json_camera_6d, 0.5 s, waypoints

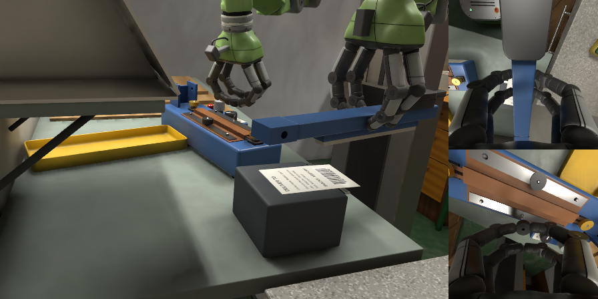R 32 -96 812, 5 88 48, -81 -25 53, 17, tips 18 -16 131, 18 17 131, -18 8 129, -18 -8 128. L 196 -47 535, -5 94 35, 52 32 -79, 29, tips 19 22 146, 18 -22 146, -18 -23 146, -18 22 146. Base. Camera 292, 5 -94 -35
{"right": {"position": [0.032, -0.096, 0.812], "rotation": [-0.586, 0.414, -0.697, -0.809, -0.247, 0.534], "gripper": 0.017, "thumb": [0.018, -0.016, 0.131], "index": [0.018, 0.017, 0.131], "middle": [-0.018, 0.008, 0.129], "ring": [-0.018, -0.008, 0.128]}, "left": {"position": [0.196, -0.047, 0.535], "rotation": [0.856, -0.139, 0.499, 0.515, 0.323, -0.794], "gripper": 0.029, "thumb": [0.019, 0.022, 0.146], "index": [0.018, -0.022, 0.146], "middle": [-0.018, -0.023, 0.146], "ring": [-0.018, 0.022, 0.146]}, "base": [0.000, 0.000, 0.000]}

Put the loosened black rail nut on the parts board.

{"right": {"position": [-0.011, -0.145, 0.858], "rotation": [-0.896, 0.265, -0.356, -0.432, -0.338, 0.836], "gripper": 0.002, "thumb": [0.018, -0.012, 0.129], "index": [0.018, 0.010, 0.128], "middle": [-0.018, 0.007, 0.128], "ring": [-0.018, -0.007, 0.127]}, "left": {"position": [0.196, -0.048, 0.535], "rotation": [0.856, -0.138, 0.499, 0.515, 0.323, -0.794], "gripper": 0.014, "thumb": [0.019, -0.010, 0.131], "index": [0.019, 0.024, 0.115], "middle": [-0.017, 0.023, 0.116], "ring": [-0.017, -0.023, 0.119]}, "base": [0.000, 0.000, 0.000]}
